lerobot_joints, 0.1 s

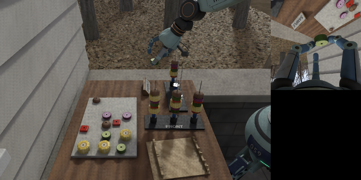R joints 55 5 110 25 28 -65, 325 -424 255, 37 -39 -84, 91 -2 41, 44, tips 0 -9 147, 37 22 146, -33 19 147. Torso joints 211. Base. Camera 724 313 656, -31 -76 -57, -92 38 -1
{"j1.pos": 55.2, "j2.pos": 4.8, "j3.pos": 110.5, "j4.pos": 25.2, "j5.pos": 28.4, "j6.pos": -65.1, "grip.pos": 31, "thumb_x.pos": 0.0, "thumb_y.pos": -9.2, "thumb_z.pos": 147.2, "index_x.pos": 37.1, "index_y.pos": 21.8, "index_z.pos": 146.5, "middle_x.pos": -32.6, "middle_y.pos": 18.6, "middle_z.pos": 146.8, "t1.pos": 210.6, "forward.pos": 0.0, "left.pos": 0.0, "turn_left.pos": 0.0}

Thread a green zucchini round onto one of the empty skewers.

{"j1.pos": 64.9, "j2.pos": 2.2, "j3.pos": 113.2, "j4.pos": 36.5, "j5.pos": 34.8, "j6.pos": -86.9, "grip.pos": 20, "thumb_x.pos": 0.0, "thumb_y.pos": -7.6, "thumb_z.pos": 146.5, "index_x.pos": 33.2, "index_y.pos": 19.3, "index_z.pos": 146.1, "middle_x.pos": -32.9, "middle_y.pos": 18.6, "middle_z.pos": 146.9, "t1.pos": 210.6, "forward.pos": -0.1, "left.pos": -0.1, "turn_left.pos": 0.0}
